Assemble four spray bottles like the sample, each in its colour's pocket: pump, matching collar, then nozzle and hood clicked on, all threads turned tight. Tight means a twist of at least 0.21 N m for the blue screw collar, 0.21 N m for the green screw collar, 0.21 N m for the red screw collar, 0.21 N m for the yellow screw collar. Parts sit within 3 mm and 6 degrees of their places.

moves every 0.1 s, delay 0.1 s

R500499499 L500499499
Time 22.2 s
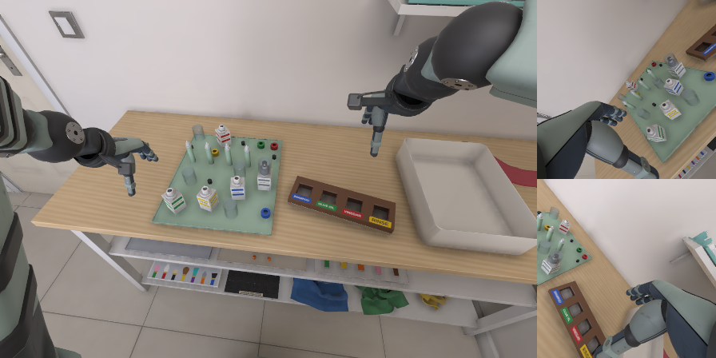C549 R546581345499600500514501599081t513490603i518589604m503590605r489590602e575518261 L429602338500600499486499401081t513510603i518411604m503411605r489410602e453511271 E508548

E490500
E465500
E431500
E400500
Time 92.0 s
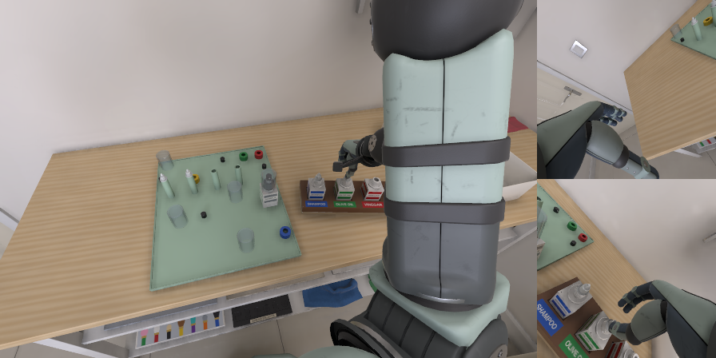C549 R543619358500600505494495600025t512520604i520557605m505558605r492534552e526516299 L373602269501600500554499416081t513510603i518411604m503411605r489410602e435511233 E467548

R439491503499494500500
R437495504499494500500
R437497503499494501500r500500501e466508482
R437498503499494501500e484502486
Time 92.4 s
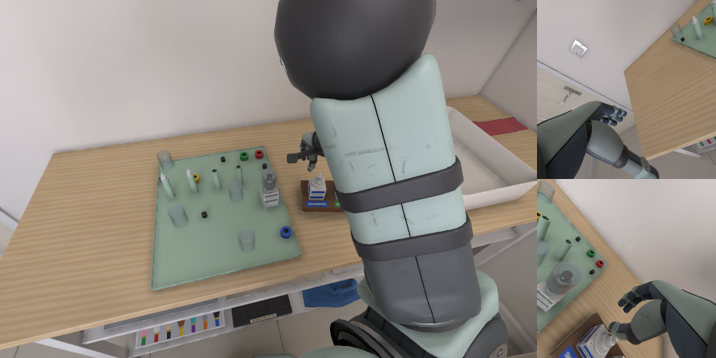C549 R517616360500600503485497599025t512521604i520558605m505558605r492534555e509516290 L373602269501600500554499416081t513510603i518411604m503411605r489410602e436511233 E467548

R437498503499494500500e500497494
R437498504499494500500e503498501
R436499504499494500500e499503507
R436501504499494500500e496508512
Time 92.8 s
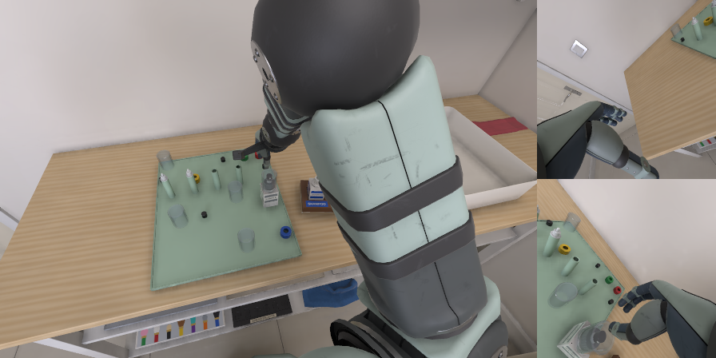C549 R490615362500600501476499597025t512521604i520558605m505558605r492534555e505517287 L373602269501600500554499416081t513510603i518411604m503411605r489410602e435511233 E467548

R436502503500494501500e491512514
R436502503500494501500e487516515
R438503503499494500500e481520513
R443506502499494500500e481523514
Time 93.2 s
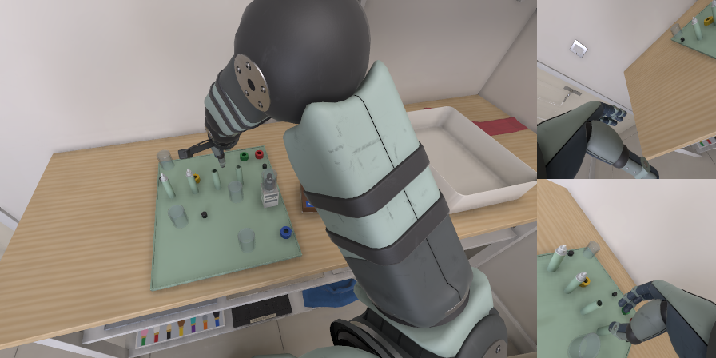C549 R462616363499600500468500595025t512521604i520558605m505558605r492534555e502521292 L373602269501600500554499416081t513510603i518411604m503411605r489410602e436511233 E467548

R450508502500495500500e483524515
R465510502500496500500
R479511501
R491507499500499501500
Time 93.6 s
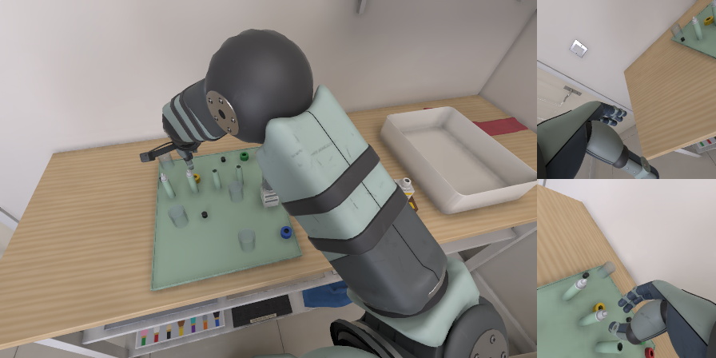C549 R443620364500600499462501592025t512521604i520558605m505558605r492534555e495530297 L373602269501600500554499416081t513510603i518411604m503411605r489410602e436511233 E467548

hold
hold
R502499500
hold
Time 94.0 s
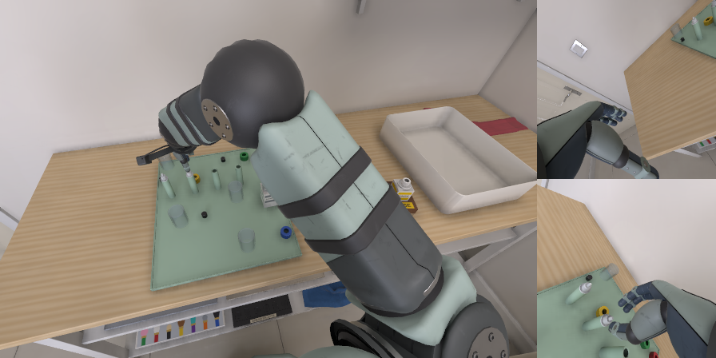C549 R441622364499600499461501592025t512521604i520558605m505558605r492534555e493532298 L373602269501600500554499416081t513510603i518411604m503411605r489410602e436511233 E467548

hold
R502500500
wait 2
R502499500
hold
